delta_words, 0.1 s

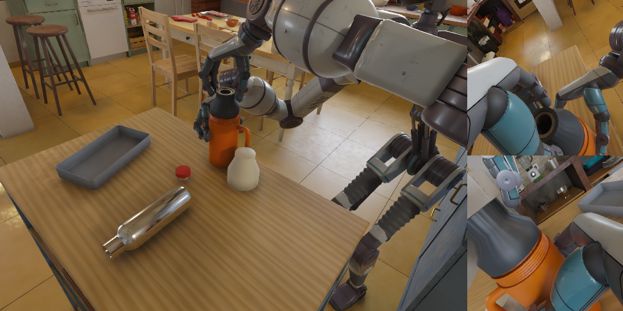R -5 468 759, 35 40 -85, -92 0 -38, 87, tips 22 8 154, 29 118 157, 6 113 155. L -3 336 752, 0 100 -3, 87 -1 -49, 62, tips 21 -17 153, 34 -99 155, 9 -99 155. Base. Camera 581, 3 60 80, 100 -5 0

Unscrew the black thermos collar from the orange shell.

R right 0 tipaway 0 close 15t503536496i500489502m501485499 L left 1 down 1 near 1 tipaway 1 cw 19 tipright 1 close 1t500500500i500500500m500500500 B500500500
